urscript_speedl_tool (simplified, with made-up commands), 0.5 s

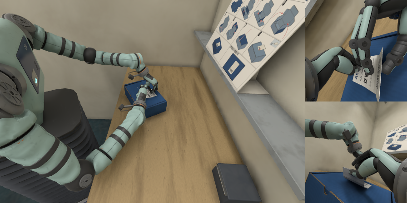R -51 472 599, -16 42 89, 46 -77 45, 13, tips 13 26 104, 17 52 105, 4 52 105. L 12 514 634, 0 100 0, -97 0 24, 0, tips 10 -36 102, 19 -38 104, 3 -41 104. Base. Camera 1405, 2 68 73, 100 -3 0

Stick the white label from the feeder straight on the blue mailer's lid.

right: speedl(in_tool([0.013, -0.002, -0.024, 0.00, 0.00, 0.00]), a=5)
right: rq_move(186)
right: set_thumb([0.002, -0.011, 0.001])
right: set_index([-0.002, 0.009, -0.001])
right: set_middle([0.000, 0.007, 0.000])
left: speedl(in_tool([0.000, 0.000, 0.000, 0.00, 0.00, 0.00]), a=5)
left: rq_move(255)
left: set_thumb([0.006, -0.036, -0.019])
left: set_index([-0.005, 0.026, -0.014])
left: set_middle([0.002, 0.014, -0.008])
set_base([0.000, 0.000, 0.000])
